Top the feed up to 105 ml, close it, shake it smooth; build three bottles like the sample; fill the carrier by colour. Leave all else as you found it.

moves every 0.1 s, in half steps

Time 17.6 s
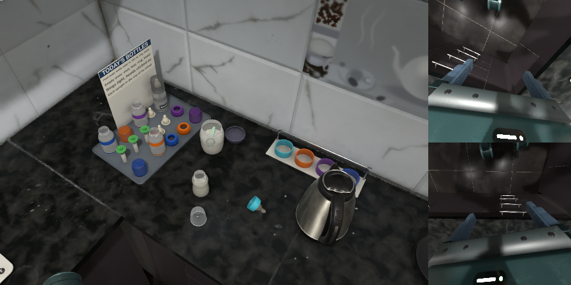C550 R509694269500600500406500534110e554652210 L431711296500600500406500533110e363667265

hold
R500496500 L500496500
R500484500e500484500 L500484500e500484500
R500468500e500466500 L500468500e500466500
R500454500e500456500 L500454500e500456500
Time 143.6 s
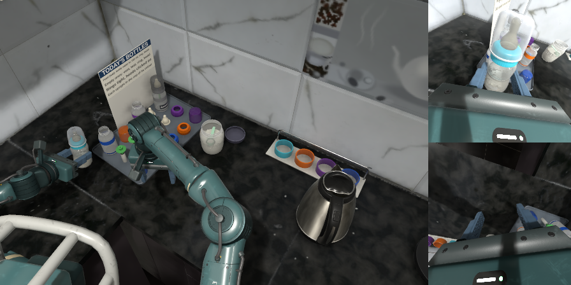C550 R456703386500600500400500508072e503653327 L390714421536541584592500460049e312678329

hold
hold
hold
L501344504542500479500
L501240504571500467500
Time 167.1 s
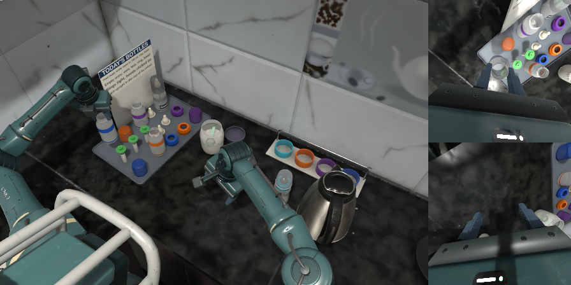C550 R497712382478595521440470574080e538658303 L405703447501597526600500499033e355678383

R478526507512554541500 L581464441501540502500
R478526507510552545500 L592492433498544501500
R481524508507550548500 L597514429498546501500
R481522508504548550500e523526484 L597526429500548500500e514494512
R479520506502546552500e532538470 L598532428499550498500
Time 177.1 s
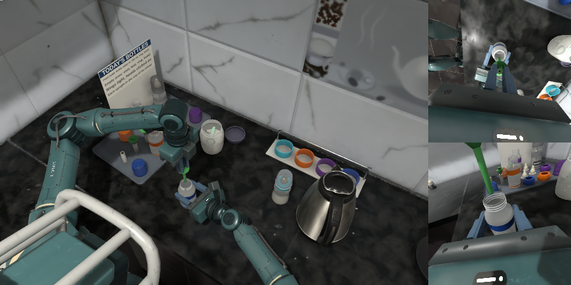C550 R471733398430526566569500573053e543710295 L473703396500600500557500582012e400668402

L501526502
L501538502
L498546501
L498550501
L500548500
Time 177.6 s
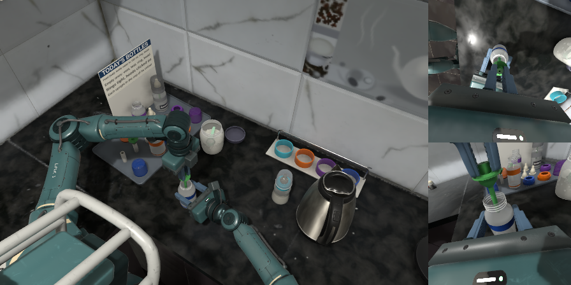C550 R471733398430526566569500573053e543710295 L473715396499600500557501582012e400672402

L502538499
L500530500
L500524500
L500520500501500502519
L500510500
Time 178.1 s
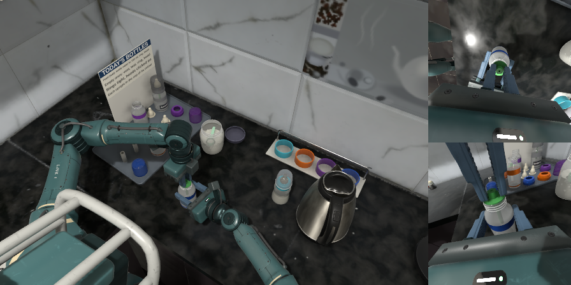C550 R471733398430526566569500573053e543710295 L473722396498600500557501582021e399676403

hold
L500500500
hold
hold
L500476500500498500500
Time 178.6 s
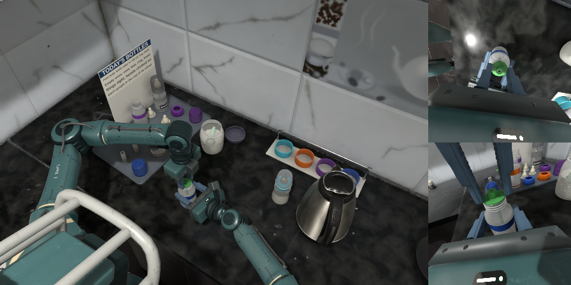C550 R471733398430526566569500573053e543710295 L473722396498600500557501582031e399676403

L498454504500496500500e499476498
L492450519502488499500
L484462541503478498500
L472480568505464496500
L462492591506450495500
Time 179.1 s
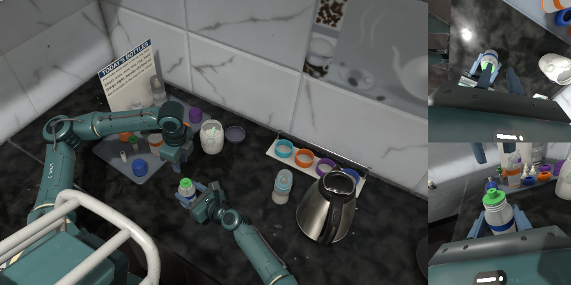C550 R471733398430526566569500573053e543710295 L468712407500600503538497593031e396672402

L457500603506440495500
L455500604508434494500
L458500602508432491500
L460500598510432490500e478498495
L460500595507432489500e479494493
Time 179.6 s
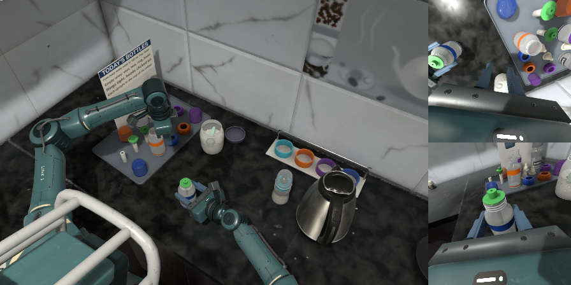C550 R471733398430526566569500573053e543710295 L457712434503599511477490597031e387673400

L462500594507432487500e488500497
L460506595507432487500
L459512596506432485500
L460526598505432483500
L463540598505434483500
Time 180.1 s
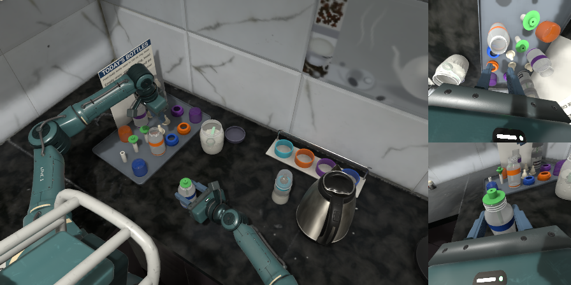C550 R471733398430526566569500573053e543710295 L445716460507598519422493563031e386675400

L469560583503442485500
L476574563503452488500
L487568536503468490500
L496552514502482493500
L500526503502492496500
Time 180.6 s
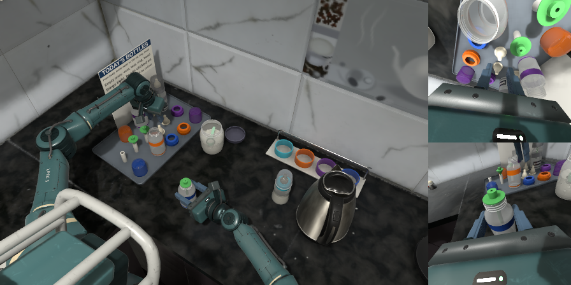C550 R471733398430526566569500573053e543710295 L441732472509597524406500534031e388681401

hold
L502500499
hold
hold
hold
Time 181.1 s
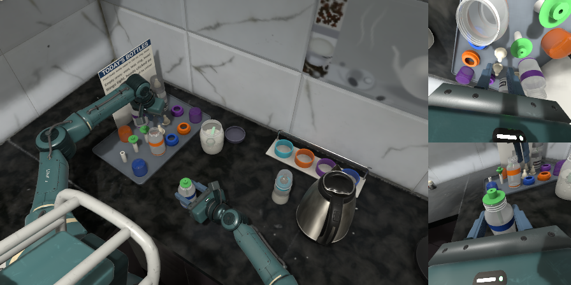C550 R471733398430526566569500573053e543710295 L441732471509597524406501534031e387681401

L502524503e504500502
L504548505
L505554506
L504548505
L502528503
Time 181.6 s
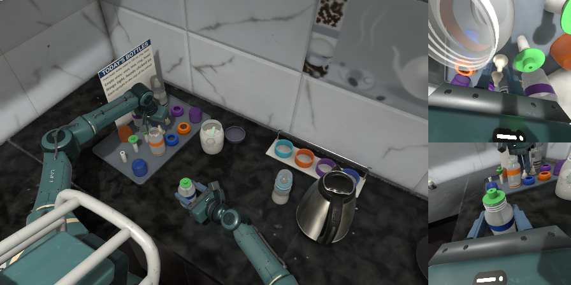C550 R471733398430526566569500573053e543710295 L442743473509597524406501534031e389684401

hold
hold
L500498500500500500497
hold
L500500500500500500497
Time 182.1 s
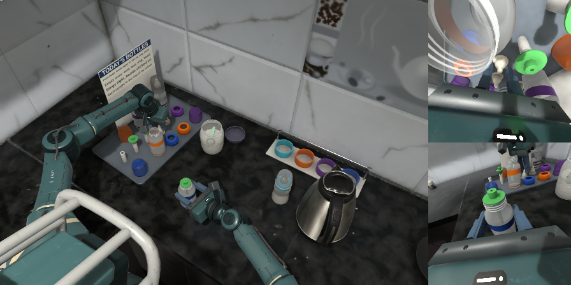C550 R471733398430526566569500573053e543710295 L442743473509597524406501534026e390684401

hold
L500500500500500500497
hold
L500500500500500500497
hold
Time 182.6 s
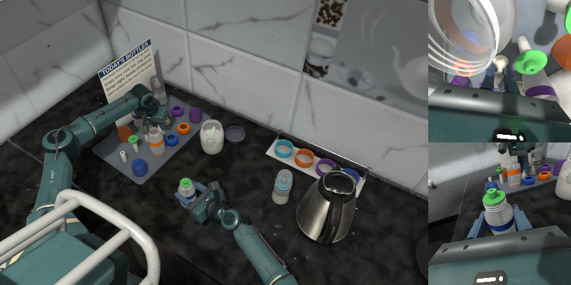C550 R471733398430526566569500573053e543710295 L442743473509597524406501534019e390684401

L500500500500500500497
hold
L500500500500500500497
hold
L500500500500500500497
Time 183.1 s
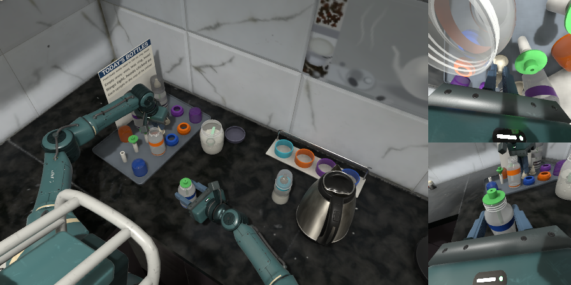C550 R471733398430526566569500573053e543710295 L442743473509597524406501534012e390684401

hold
L497504500500500500497
hold
hold
hold
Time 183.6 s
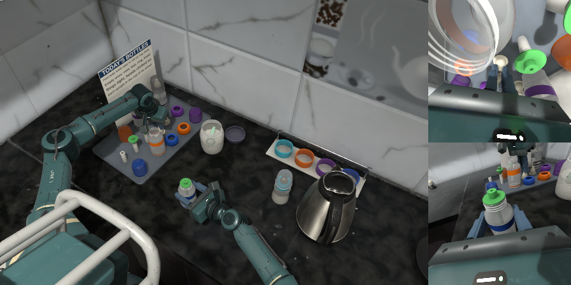C550 R471733398430526566569500573053e543710295 L442743473510596525406501534010e389684401

L500478500500502503500
L500450497500506503500
L507418492500518500500
L508402484500530500500
L514396466500540500500
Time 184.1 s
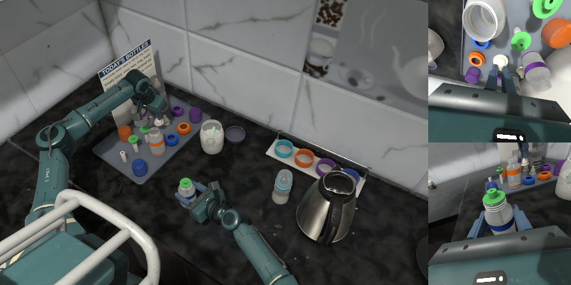C550 R471733398430526566569500573053e543710295 L443725470513597523413500549010e388680401

L523400446500548500500e479466493
L531416427500554500500e474472490
L537438412500556500500e475482491
L542462398500560500500
L546476387500564500500
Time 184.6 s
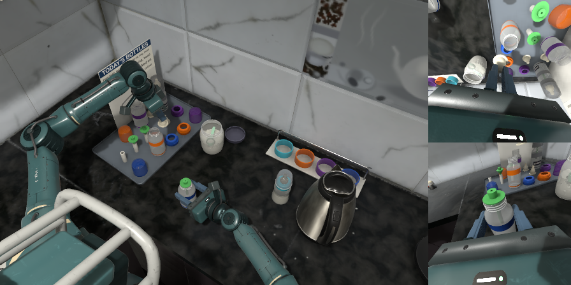C550 R471733398430526566569500573053e543710295 L453707448522596514449500586010e381674399

L547490382500566500500
L548500380499566498500
L548504380497564500500
L548502380498562501500e514496504
L547502382498556501500e521492507
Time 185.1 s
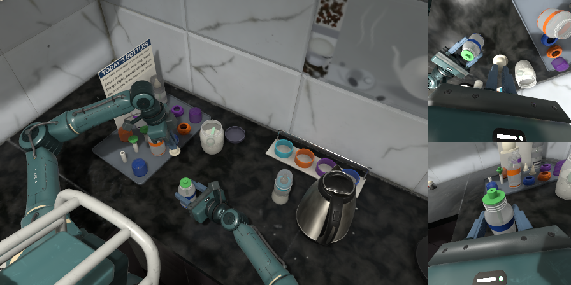C550 R471733398430526566569500573053e543710295 L465706416526597499505499600010e381674398

L545502386497550500500
L537506402499538498500
L531514422499528498500
L518526455497516500500
L508534481498508501500
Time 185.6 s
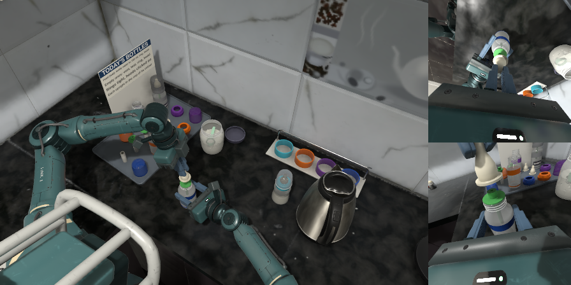C550 R471733398430526566569500573053e543710295 L473710396525596491532500595010e386675400

L502524496500504500500
hold
L500500500
hold
hold
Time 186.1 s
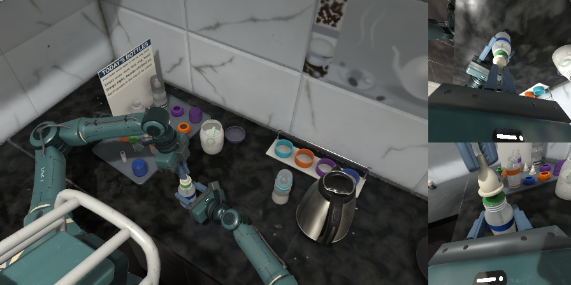C550 R471733398430526566569500573053e543710295 L473712395525596491534500594010e386676400

L500506500
L500514500500500503500
L500516500
L500514500500500500522
hold
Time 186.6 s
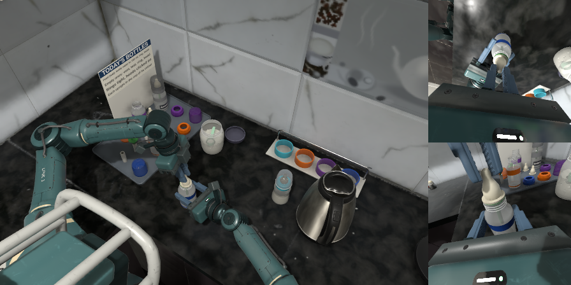C550 R471733398430526566569500573053e543710295 L473715395524597491534500594020e386677400

hold
L500500500
hold
hold
L497478502500500500534
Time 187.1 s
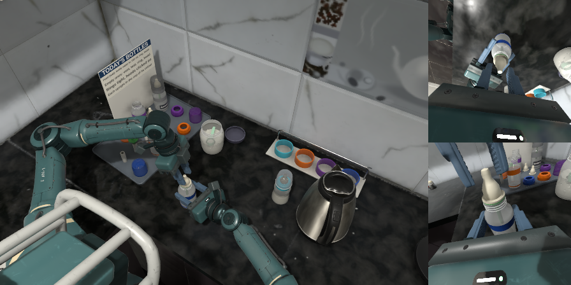C550 R471733398430526566569500573053e543710295 L473715395524597491534500594033e386677400

L494458505498498501500
L490454516500494503500
L486468534498488504500
L482488558497480505500e496492498
L478506579496474508500e496492498
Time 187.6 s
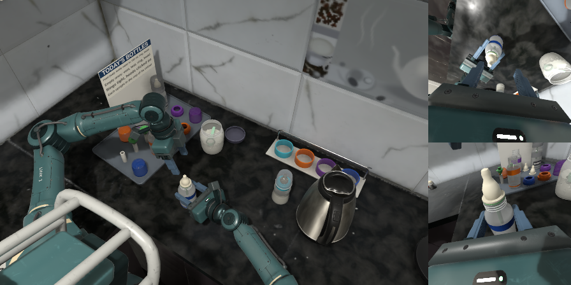C550 R471733398430526566569500573053e543710295 L469707405522597492523503597066e386674400

L473518598496466511500
L470522608496458514500
L470524613497452515500
L468526614500448516500
L470530613500446516500
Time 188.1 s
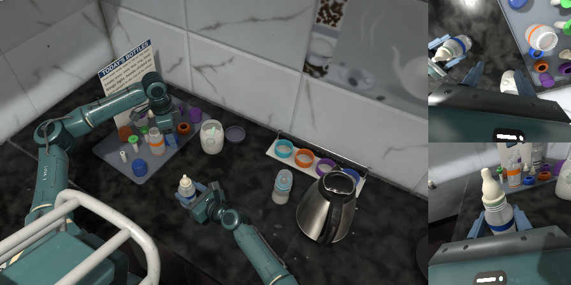C550 R471733398430526566569500573053e543710295 L461713434512599495480507598066e389674401

L470538610500446516500
L472552604501450512500
L473566595503454510500e547510508
L480576575503460510500e544512504
L488578553503468508500e539522505
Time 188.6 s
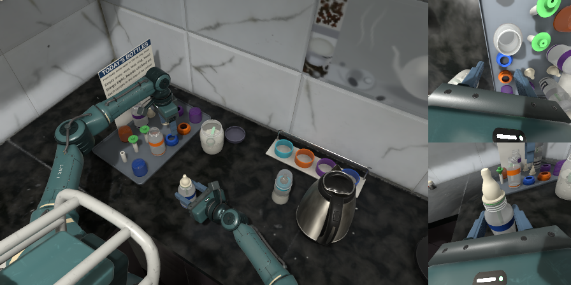C550 R471733398430526566569500573053e543710295 L454729458502600498441503581066e401677403

L494568528504480505500
L499550511502488503500
L500526503
hold
hold
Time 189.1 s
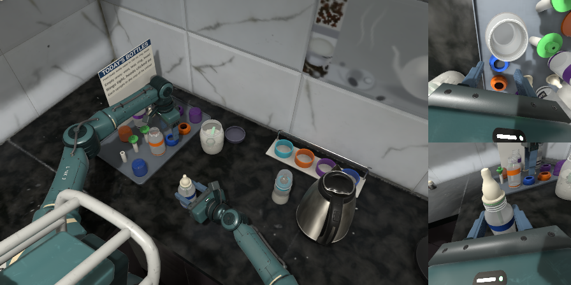C550 R471733398430526566569500573053e543710295 L453738460500600500435501576066e405681403

hold
hold
L501524502
L503546500
L503554500
